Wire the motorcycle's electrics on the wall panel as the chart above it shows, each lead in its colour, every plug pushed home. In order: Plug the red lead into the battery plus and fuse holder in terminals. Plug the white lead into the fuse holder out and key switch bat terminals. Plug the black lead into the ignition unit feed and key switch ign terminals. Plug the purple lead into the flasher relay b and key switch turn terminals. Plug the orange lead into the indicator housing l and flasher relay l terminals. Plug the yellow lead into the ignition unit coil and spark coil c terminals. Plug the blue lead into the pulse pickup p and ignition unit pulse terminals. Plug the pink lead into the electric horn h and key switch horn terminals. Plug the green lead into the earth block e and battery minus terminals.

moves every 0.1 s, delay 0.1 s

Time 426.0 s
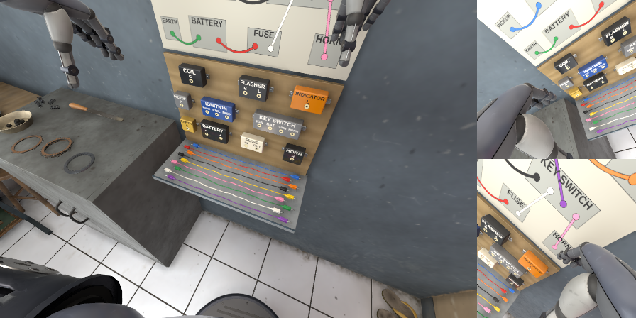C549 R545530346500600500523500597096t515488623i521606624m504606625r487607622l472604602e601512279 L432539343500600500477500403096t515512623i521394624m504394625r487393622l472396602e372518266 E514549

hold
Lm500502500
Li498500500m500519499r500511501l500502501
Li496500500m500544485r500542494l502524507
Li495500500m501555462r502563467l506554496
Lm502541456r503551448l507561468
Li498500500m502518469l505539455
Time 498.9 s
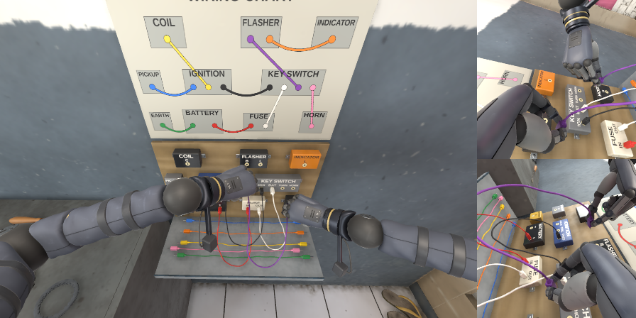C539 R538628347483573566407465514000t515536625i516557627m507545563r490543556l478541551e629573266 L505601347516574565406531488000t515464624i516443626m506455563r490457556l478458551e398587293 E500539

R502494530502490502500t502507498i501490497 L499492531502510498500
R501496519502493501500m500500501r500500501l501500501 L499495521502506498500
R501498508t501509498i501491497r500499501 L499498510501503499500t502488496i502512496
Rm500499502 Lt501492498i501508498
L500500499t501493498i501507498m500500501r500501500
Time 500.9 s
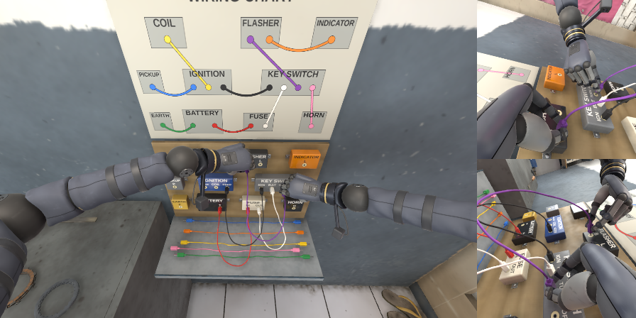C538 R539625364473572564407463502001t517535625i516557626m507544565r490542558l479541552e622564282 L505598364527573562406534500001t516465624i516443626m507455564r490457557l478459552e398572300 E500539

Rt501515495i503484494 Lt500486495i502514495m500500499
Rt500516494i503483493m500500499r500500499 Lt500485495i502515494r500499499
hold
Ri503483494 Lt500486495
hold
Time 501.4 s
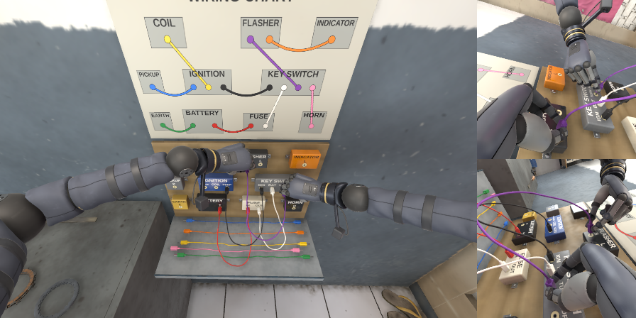C538 R539625364473572564407463502001t516535624i516556626m507545563r490543556l478541551e622564282 L505598364527573562406534500000t516464624i516443626m507455563r490457556l478458551e398572300 E500539

hold
hold
hold
hold
R501502506t501519493i502479491 L498502507t500482493i503517493
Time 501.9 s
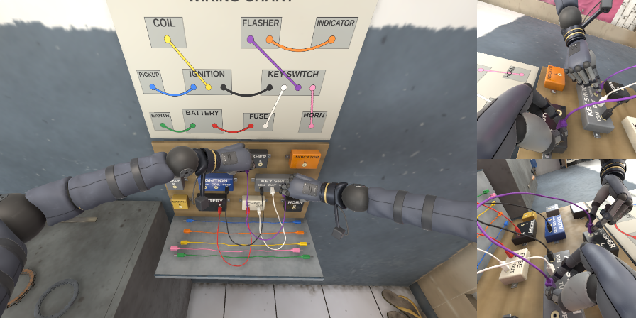C538 R539625364473572564407463502000t516536624i517557627m507545563r490543556l478541551e622564282 L505598364527573562406534500000t516464624i516443625m507455563r490457556l478458551e398572300 E500539

R502503510t503528488i505470485 L497502511t502473488i505526487
R501503512t503531486i502467482 L497502514t502470486i505529485
R500502513t506531486 L498503514i505530485
R501502515t509530486 L497504516
R503503516500501500500i505469484 L496504517e502494503
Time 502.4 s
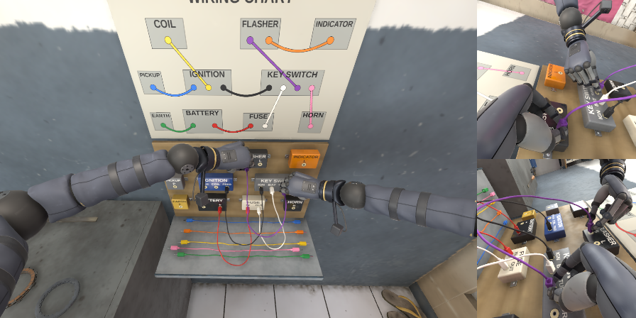C538 R539626367472572564407462502000t514536624i517555626m507545563r490543556l478541551e621564285 L505598367527573562406534501000t517463624i517443625m507455563r490457556l478458551e399571302 E500539

R504504516 L497504518
R505505516 L497505518
hold
hold
hold
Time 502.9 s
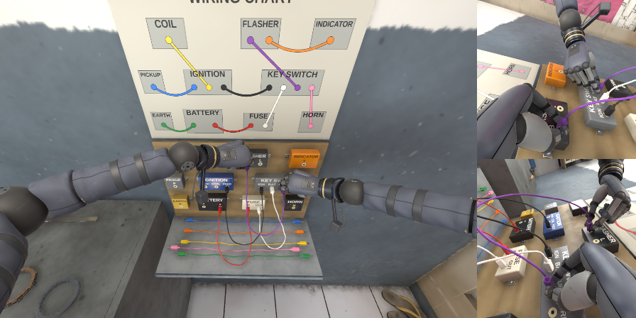C538 R539625370472571564408462502000t517536624i517556626m507545563r490543556l478541551e619564287 L505598369528573562406535501000t518463624i517442626m507455563r490457556l478458551e400570303 E500539

hold
hold
hold
hold
hold
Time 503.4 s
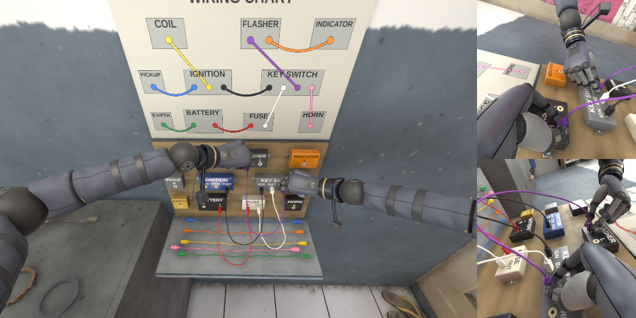C538 R539625370472571564408462502000t517536624i517556626m507545563r490543556l478541551e619564287 L504598369528573562406535501000t518463624i517442626m507455563r490457556l478458551e400570303 E500539

hold
R502503504t501517494i502483493 L498502507t500485495i502516494
R500501497t500499500i500499500 L500501500t499500500i500501500
R499500496i500501500 L501500499t500502500i500499500
R500498496t502498500i501502500 L500498498t500502500i500497500
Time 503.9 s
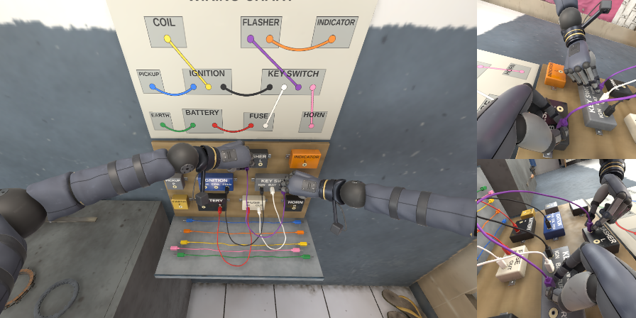C539 R539625366473572564407462503002t516534625i516558627m507545563r490543556l478541551e621564283 L505598366527573562406534501001t518464624i517442626m507455563r490457556l478458551e399570300 E500539

R501495494t501497499i500503499 L500495496t501503499i500497499
R502492490t500494500i499508499m500500502r500499502l500499501 L499492491500499500500t499504500i499495500m500500502r500501502l500501501
R502493481500502500500t499494500i499507499m500500504r500498504l501497503 L498495481500498500500t498505500i499496500m500499504r500502506l501503503
R501496471499504499500t498498500i499504500m500499504r500499503l501498505 L497501471499497501500m500500505r500501504l500501504
R500501458499505499500m500499507r500499506l500499503 L497507459499495501500t498501500m500501507r500503504l500501503
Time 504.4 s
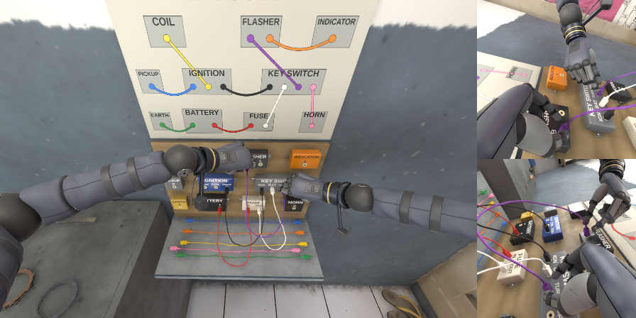C539 R539623360474572564407463505012t517528625i516565626m507545566r490541559l479539553e624563279 L504596361525574563406534498010t517470624i516436626m507455566r490458560l478460553e397571298 E500539

R499504450499506499500t499502500l500500502 L496511450499493501500m500502505r500502504l500499504
R499507445499507499500i500499500m499501504r500499505l500500502 L496514445499493502500m500501504r500501505l501501504
R499508446499507498500m499500502r500500502 L496515447499492502500m500500503l501501504
R501511452498508498500m500500502r500500502l501500502 L493518453499491502500
R503514460498509498500e506509472 L489523460499491502500
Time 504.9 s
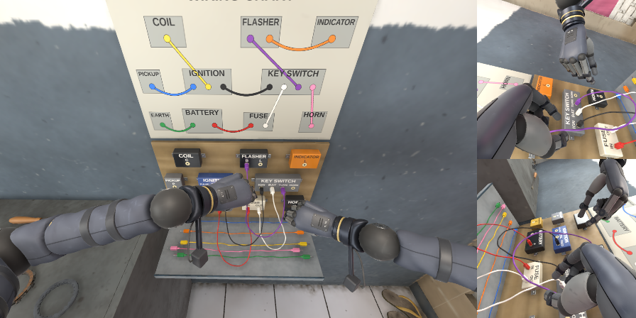C539 R540626334484574566408466517010t515530624i515565626m506544572r490540565l478539557e632571260 L501603335515575564406532486010t515470624i516435626m507456573r490460566l479461559e393585290 E500539

R506519472498511498500m500500502l500500502 L481531472499489502500
R507522482498513497500 L474538483498487503500e491522473
R509526489498515497500 L470543490498485504500e489519471
R510528493498515497500 L469544493498485503500
R511528493497515497500 L468544494498485503500
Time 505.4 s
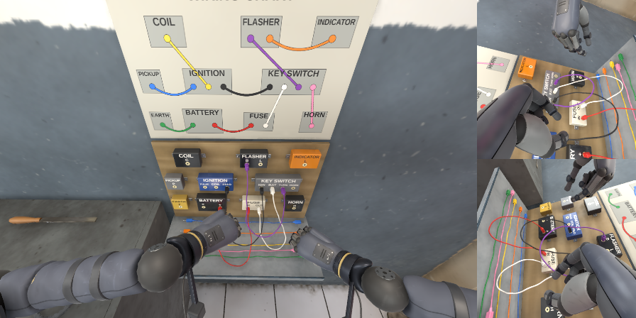C539 R544637322503576564413470539010t515530624i515565626m506544574r490541566l478539559e633578250 L489621323497577563411527463010t515470624i516435626m507456574r490460566l479461559e389598277 E500539

R511528493497515496500 L467544495498485504500
R511527495498516496500 L467543496498485504500
R510527499498516496500 L468542499498484503500
R510526503497517496500 L469539503498483503500e500509484
R510525506497518496500 L469537506498482504500
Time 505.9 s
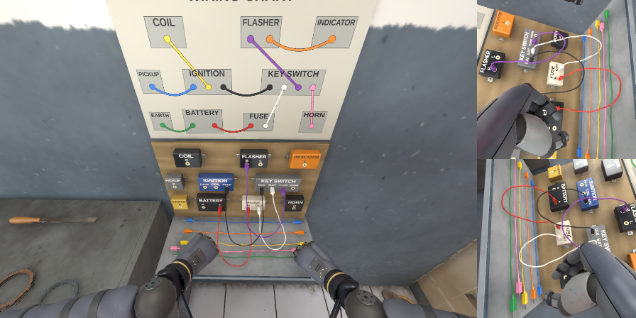C539 R551652320525578557426478563010t515530624i515565626m506544574r490541566l478539559e628589249 L471644321476579556424521439010t515470624i516435626m507456574r490460566l479461559e385606260 E500539

R510524507497518496500 L469535509498482504500
R510524509497518496500 L470535509498482504500
R510523511497518496500 L471534511498482504500
R509522513497517496500 L473532514498483504500
R507517522498515496500e478520516 L479525523498485503500e515510509
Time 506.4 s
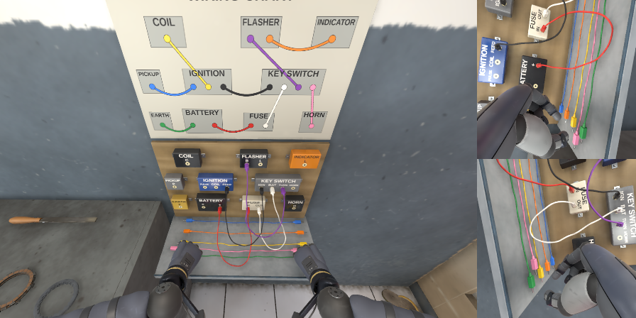C539 R557664324547579540450486585010t515530624i515565626m506544574r490541566l478539559e619603253 L454663325454579541447513416010t515470624i516435626m507456574r490460566l479461559e388611256 E500539

R505513533498513497500e477516522 L486517533498486503500e519508518
R503508543498512498500e475514526 L493510543499488502500e524508524
R501505549498510498500e473511529 L497506548499490502500e527507527
R501503549499509498500e472509530 L499504549499491502500e528504528
R501502545499508498500e473506528 L499502545499492501500
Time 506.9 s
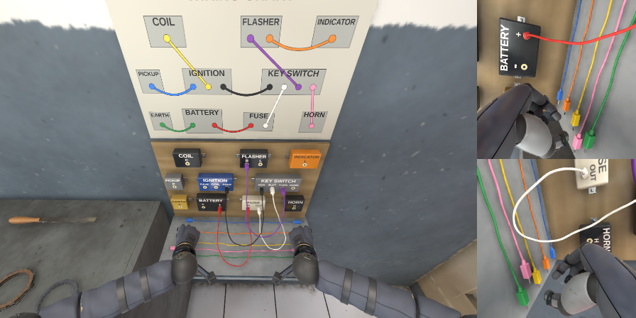C539 R560670344558577525470492595010t515530624i515565626m506544574r490541566l478539559e606612264 L447670345443577527467508406010t515470624i516435626m507456574r490460566l479461559e399616265 E500539

R500502534499506499500e479504521 L500502534499494501500
R500501522500504499500e485501514 L500501522500496501500
R500500510 L500500510
R500499503
hold
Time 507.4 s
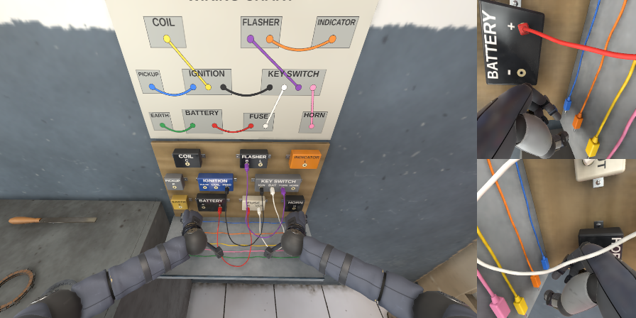C539 R560671357562576519478494597010t515530624i515565626m506544574r490541566l478539559e596613274 L447671358439577521475507404010t515470624i516435626m507456574r490460566l479461559e409616274 E500539

hold
hold
hold
R500504501 L501504501
R500509502 L501509502
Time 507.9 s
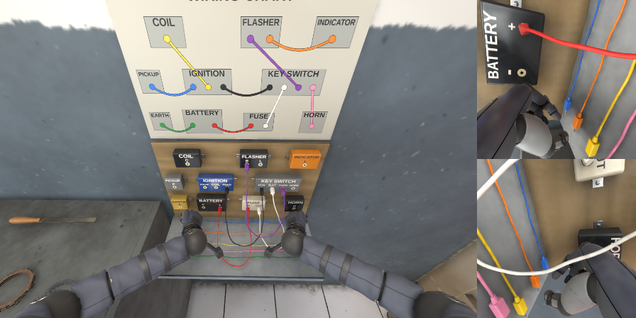C539 R560671357562576520477493597010t515530624i515565626m506544574r490541566l478539559e596613274 L447671358439577522474507404010t515470624i516435626m507456574r490460566l479461559e409616274 E500539

R500516504 L501516503500499500500
R500519505 L500519504
R501517504 L500517503
R500512502 L501512502
R499506500
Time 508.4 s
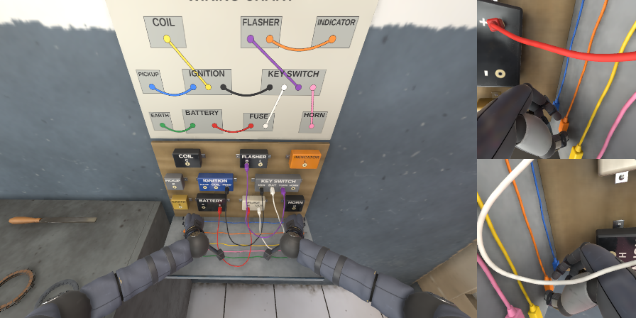C539 R560679359562576519478493597010t515530624i515565626m506544574r490541566l478539559e592615274 L447679360439576521475507403010t515470624i516435626m507456574r490460566l479461559e413618274 E500539

L500502500
Lt502501501
Rt501499500
Rt501504500i500494500 Lt502498501i500505500
Lt502496501i500506500
Rt501504500i500493499 Lt502495500i500506500
Rt501505500i501493500 Lt502494500i501507500
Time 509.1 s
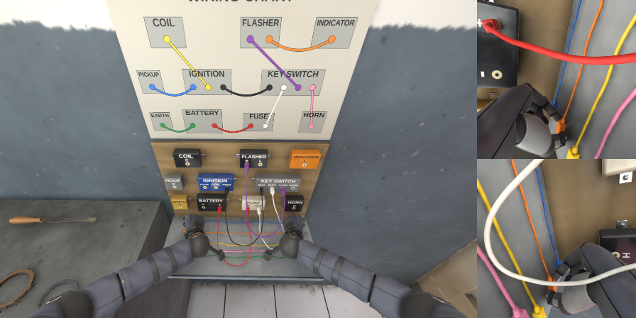C539 R560680359562576520477493597005t514532624i515561626m506544574r490541566l478539559e591616274 L447680360439576521475507403007t513469625i516439626m507456574r490460566l479461559e414618275 E500539

Rt501505500i501494500 Lt502493500i501506500
Rt502505498i501495498m500500499 Lt502496499i500504499
R501501501t503510496i502490495m500500497r500500497l501501498 Lt503491497i501508496m500500499r500500499l500500499
Rt502512495i502488494 Lt503486495i502514494m500500497r500500497l501500497
Rt502508498i501494498m500500497r500500497l501501497 Lt504483494i502514494
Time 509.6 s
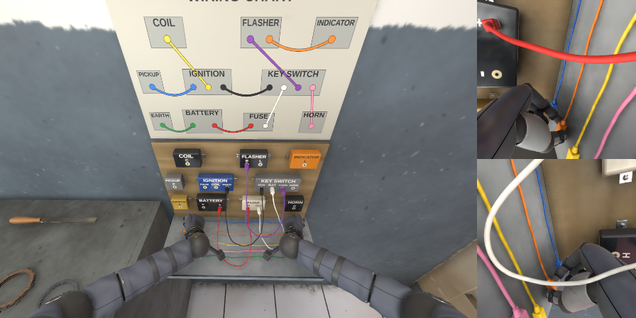C539 R560680359562576520477493597002t514534624i516556626m506544573r490541565l479539559e591616274 L447680360439576521475507403002t512467625i516443626m507456574r490460566l479461559e414618275 E500539

Rt502506499i500496499m500500497r500500497 Lm500500497r500500497l501499497
Rm500500497r500500497l500500498 Lm500500497r500500497l501499497
Rm500500497r500500497l500500498 Lm500500497
Rm500500497r500500497l500500498 Lt504485495m500500497r500500497l500500498
R500500500 L499500500
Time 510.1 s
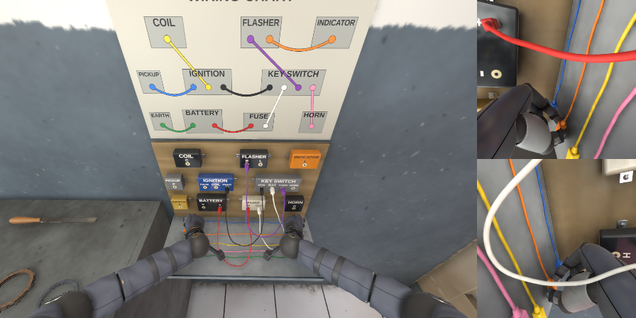C539 R560680359562576520477493597002t514534624i516557626m506544568r490540560l479540555e591616274 L447680360439576521475507403000t513465624i516444625m507456568r490460561l479460554e414618275 E500539

R500496499 L500496499m500500497r500499497l500500498
R499492497m500500498r499501499l500501499 L500492497t504487496i502512496m500500497l500499498
R499486491500499500500 L501486491500501500500t503491498i501508498m500500497r500499498
R498484481500497500500 L501484481500503500500t503493498i501506498r500499499
R498488467500494500500 L500488467500506499500r500498499l500499500
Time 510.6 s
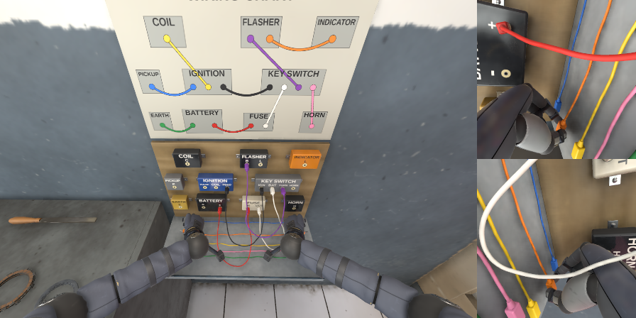C539 R560676356562576520476493597002t514534624i516557626m506544565r490541558l478541553e594615273 L448676357440577522474507404001t513466624i516443626m507456564r490459557l479459552e412618273 E500539

R499493455500491500500t501507498i501494498r500501500e530493476 L500493455500509499500t502491498i501507498e468496476
R499497446500489500500t501508497i501492497m500500499r500501499l500500499e532491472 L499497447501510499500t502490497i501509497e466494472
R499499444500489501500t502510497i502491497e530490470 L500498445501511499500t502488497i502510497
R499499445500488501500t502511496i502490496m500501498r500501498e527488470 L502499446501512499500t502487496i502512495m500499499
R499496449500487500500t502512496i502489496l500501499e526485473 L506496449501513499500t502486496i502514495r499500499l500500499
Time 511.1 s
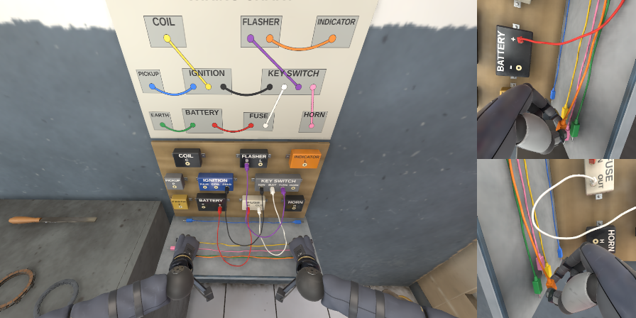C539 R559673332556577531460493591001t514534624i516557625m506544565r490542557l478541552e608611260 L448673333446577533458509410001t514465624i516443626m507456564r490457557l478459552e396615261 E500539

R498492458500486500500t502514496i502487495e524482479 L514491458501514499500t503485495i502515494
R497487469500486500500t502513496e522479485 L522485469500515499500
R497481482500486500500 L529476482500515499500
R497476493500488500500 L534469492501515499500t503487496i502512496r500499500
R496473499500489500500t502511496i501490496m500500499 L537464498501514499500t503488496i502511496
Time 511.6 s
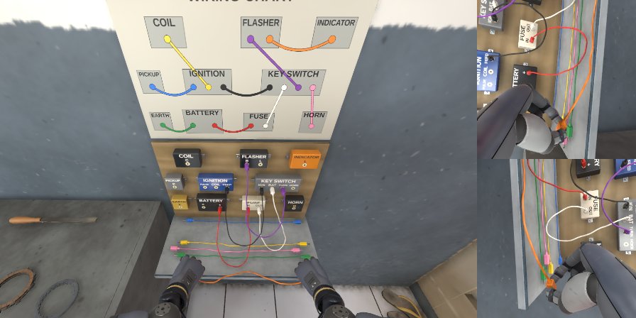C539 R557666315547576545438492578001t514535624i517556625m506545563r490543556l478542551e621601250 L459664316458578547436512424001t513465624i516444625m507455563r490458556l478458551e388612253 E500539

R496470502500490501500t502507498i500494498 L538461501501514499500t502493498i501506498
R496469503500491501500t502505499i500495499m500499500 L538460502501513499500i501507498m500501501r500500501l501500501
R496470503500491500500m500499502r500500501l501499501 L539460503500513498500e514500528
R496470505500490500500i501494498 L538460504500513498500m500501502r500501501e516497531
R497468507500489501500 L537460506501514499500e518495532
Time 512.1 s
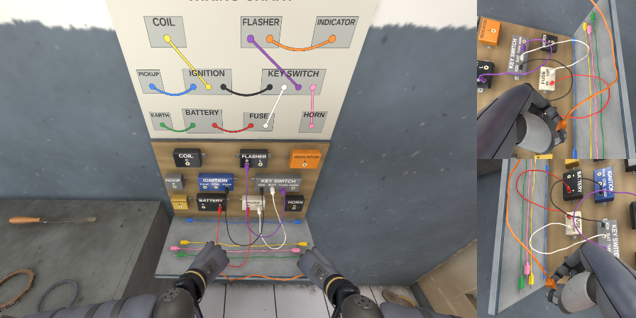C539 R555650316537576552425492565002t515534624i516557626m506544564r490543557l478542552e627590250 L480643317473578557419514443002t513466624i516443626m507456564r490457557l478459552e393612263 E500539

R497467510500488501500 L536460509501514499500e519493533
R497466512500487500500 L535460513501513499500e519489536
R497465515500486500500 L534459515501513498500
R498465517500486501500t501507498 L533459516501513498500
R497464518501486501500t500509498i501493498 L532460517500513498500t502492498l500500501
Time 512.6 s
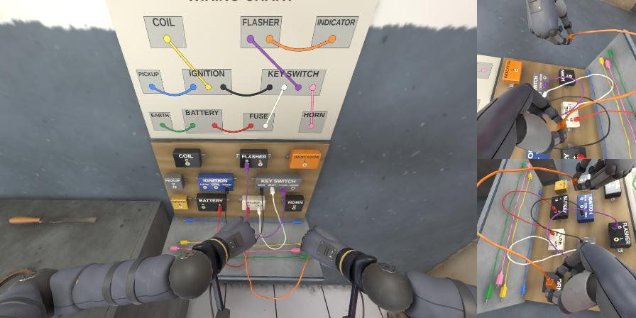C539 R553632323524577560412491546002t515534624i516557625m506544565r490543557l478541552e633576251 L500622323490577563408517465001t513466624i516443626m507456565r490458557l478459552e403607281 E500539

R498464518501486501500t500510497i501491497m500500499r500500499l500500499 L531462518500513498500t502490498i502510497m500499499
R499463519500488500500t501511496i502490496 L525468519501512499500t502489497i502511496r500499499l500500499
R499463521500490500500t502512496i502488496m500501499l500501499 L518475521501510499500t502487496i502512495m500499498
R499464523500491501500t502513496i502487495m500501499r500501499 L510484523500507499500t503486495i502513495
R501466527500491501500 L504489527500506499500t503484495i502514495r500500499
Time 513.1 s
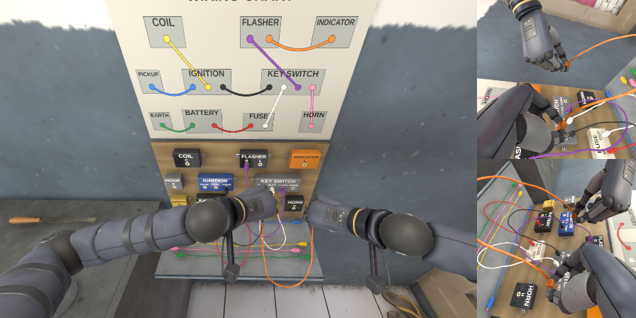C539 R551612333510576564404491525001t514535624i516557625m506545563r490542556l478542551e635565253 L513605334504576565403519485001t513466625i516444625m507455564r490457557l478459551e411596296 E500539

R502472532500491501500 L502491532501506499500
R502479536500490500500 L502490537501507499500t503486495i502513495
R502485539500489500500 L502490539500507499500t503485495i502514494
R502488538500490501500 L502490539500507499500e499477511
R502491529500492501500e492501520 L502491530501506498500
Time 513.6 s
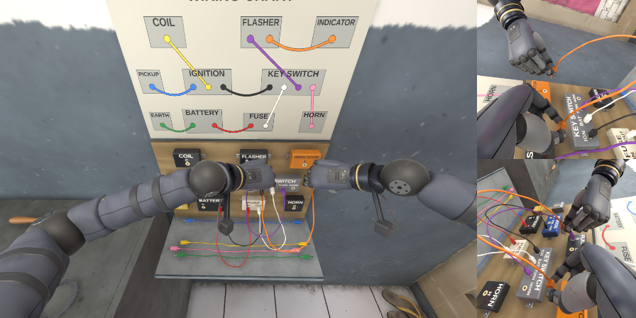C539 R552600352497576565401490508001t514535624i516556625m506545563r490543556l478542551e632563262 L515600352513576564402520496001t513466624i516444625m507455563r490457556l478459551e411587301 E500539

R501494518501494500500 L501493519501504499500
R500497508t503511496i502490496 L500497508
Rt502507498i501494498 Lt503489497i501509497
Rt502505499i501496499 Lt503493498i501506498
Rm500499501r500499501l501499501 Lt503492498m500501501r500500501l501500501
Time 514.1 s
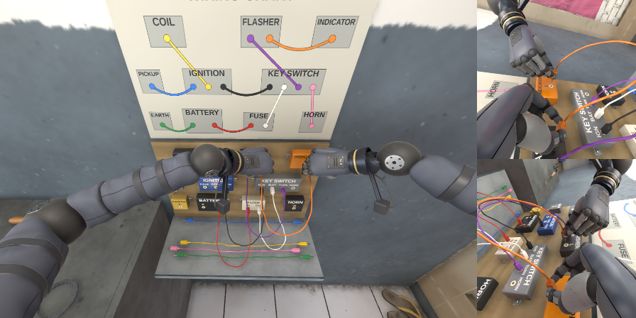C539 R552598359493576565401489501002t514534624i516557625m506545563r490543556l478542551e630564269 L516598359517575564402520501001t513466624i516444625m507455563r490457556l478459551e411581304 E500539

R500500500 L500500500
Ri500494498m500499502 Lm500501502
hold
L500500499
hold
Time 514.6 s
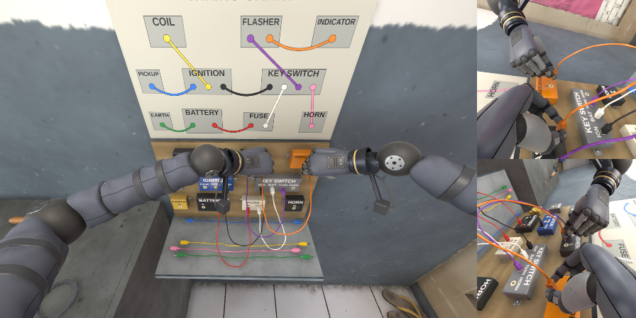C539 R552598359493576565401489501002t515534624i516557625m507544565r490542557l479541552e630564268 L516598359516575564402521501001t514466624i516443625m507456565r490457557l479459552e411581303 E500539

L500500499
hold
hold
hold
R500500500499500500500 L500500500
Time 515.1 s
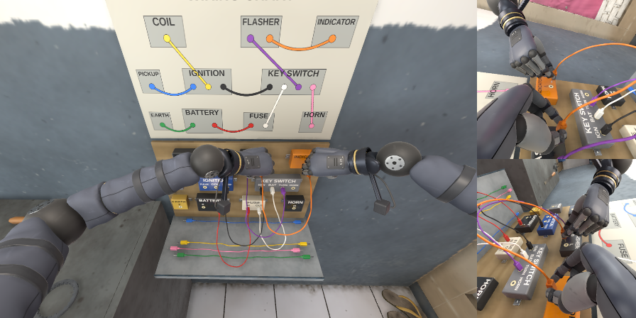C539 R552598359493576565401489501002t515534624i516557625m507544565r490542557l479541552e630564268 L516598359516575564402521501001t514466624i516443625m507456565r490457557l479459552e411581303 E500539

R500500504499498500500 L501500504500501500500
R499500508498496500500 L501499507500503500500
R499500507498496500500 L501499506
R499499504499497500500 L500500504500502500500
R500499503 L500500503
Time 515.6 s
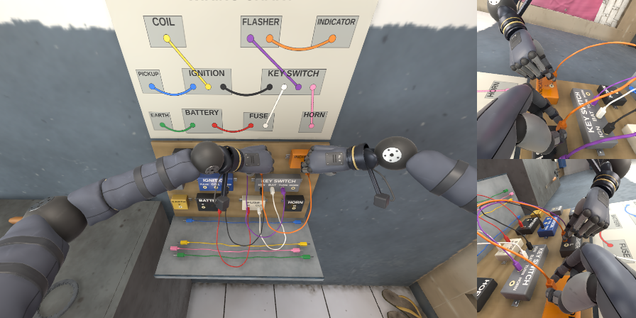C539 R552598361490577563401489497002t515534624i516557625m507544565r490542557l479541552e628565271 L516598361518575563402520504001t514466624i516443625m507456565r490457557l479459552e411580304 E500539

R501500505 L499499505
R501500506 L499500505
R501500506 L499500506
Rt500506498r500500501l500500501
Rt499508497i501494498 Lt500491497i501508497
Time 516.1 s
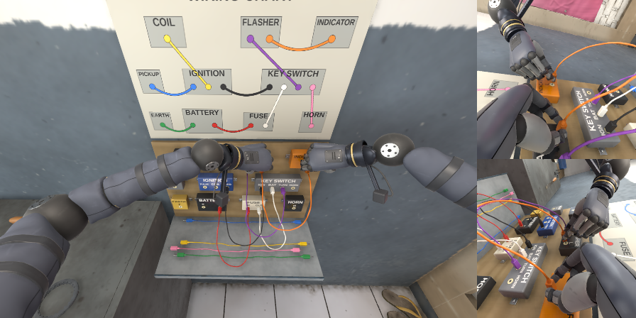C538 R552598364489577562401489496002t515534624i516557625m507544565r490542557l479541552e627565273 L516598364519575563402520505001t515466625i516443625m507456565r490457557l479459552e412579305 E500539

R500501503t499509497i501492497m500501499r500501500l500501500 Lt500489497i501510497m499499499
Rt500510497i502491497m500501498r500501499 Lt500488496i502511496r500500499
Rt500511496i502489496r499501498l500500499 Lt501486496i502512496m500499498l500500499
Rt500512496i502488496l500500499 Lt501485495i502514495
Rt501513496i502487496 Li502514495
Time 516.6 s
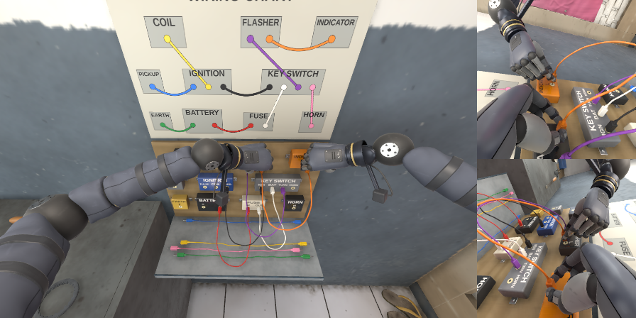C538 R552598364489577562401489496001t515535624i516557625m507545563r490543557l478542552e627565274 L516598364519575563402520505001t514465624i516444625m506455564r490457557l478459551e412579305 E500539

Ri502487495 Lt501485495
R500501503t501517494i503483493 L499501504t501481493i503518492
R501502506t502526489i504474487 L499502507t503471488i505527487
R502503510t503529487i505473486 L498503511t504469486i506529485
R502503513i504472486 L498503514
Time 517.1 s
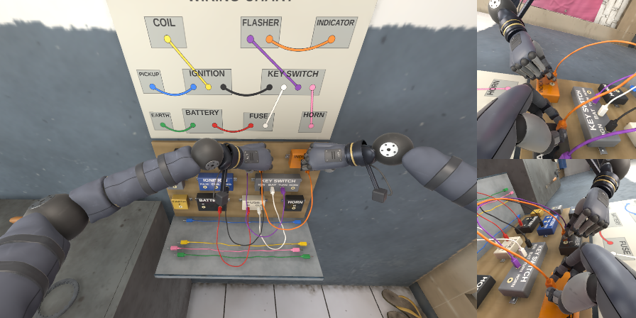C538 R552598365489577562401489496000t515535623i518556625m507545563r489543556l478542551e627566274 L516598365519575563402520505000t514465624i516444625m507455563r490457556l478459551e412579306 E500539

R501503514 L498503515
R502502516 L498503516
R503503517 L497504518500499500500
R504504518 L497505519
R504504518 L497505519
